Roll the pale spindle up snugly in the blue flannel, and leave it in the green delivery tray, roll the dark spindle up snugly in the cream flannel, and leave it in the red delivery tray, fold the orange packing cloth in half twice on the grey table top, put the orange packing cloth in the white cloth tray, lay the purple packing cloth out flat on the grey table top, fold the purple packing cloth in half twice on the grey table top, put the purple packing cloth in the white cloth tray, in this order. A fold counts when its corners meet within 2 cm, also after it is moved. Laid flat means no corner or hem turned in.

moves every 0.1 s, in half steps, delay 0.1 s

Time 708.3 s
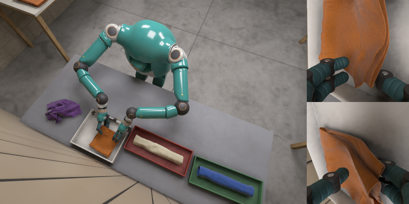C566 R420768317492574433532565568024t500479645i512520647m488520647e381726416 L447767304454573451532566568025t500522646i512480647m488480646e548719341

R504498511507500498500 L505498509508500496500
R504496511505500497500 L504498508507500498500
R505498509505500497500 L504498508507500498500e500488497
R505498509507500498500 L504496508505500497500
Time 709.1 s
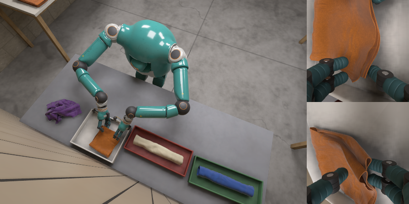C566 R422767321495580440535558574026t500478645i512521647m488521647e381724416 L448766308456579458534558574025t500522646i512479647m488479646e548716340

R504496508505500497500 L503496505505500497500
R503498505504500498500 L502498504
L502498501
hold
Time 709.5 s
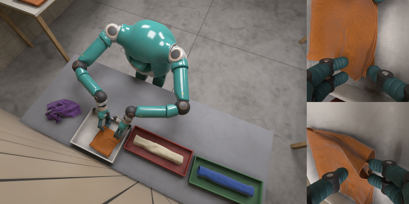C566 R423766323496582443536554576026t500478645i512521647m488521647e381723416 L449765309458582461535555576025t500522646i512479647m488479646e548715340

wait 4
L501502498
hold
hold
hold
R502500501 L500500500501500498500
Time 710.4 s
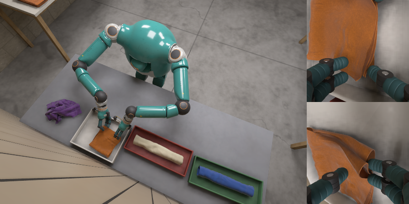C566 R423766323496582443536554576026t500478645i512521647m488521647e381723415 L449765309458582461535555576025t500522646i512479647m488479646e548715340

R500500503501500498500 L500500503
R502500504504500498500t500501500i500499500m500499500 L501500506504500498500t500499500i500501500m500501500
R502500507504500498500 L502500507504500498500
R505500509505500497500i500498500 L504498508505500497500t500498499
